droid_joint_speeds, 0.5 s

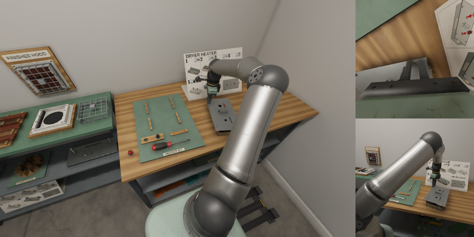R joints 55 48 42 80 -33 65 -73, 564 -299 69, 0 0 -100, 91 -43 0, 19. Torso joints 450. Camera 6 122 640, 63 -24 -74, -35 -94 0

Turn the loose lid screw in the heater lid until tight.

[-0.20, -0.11, -0.37, 0.00, 0.30, -0.10, 1.57, 0.94, -0.001]
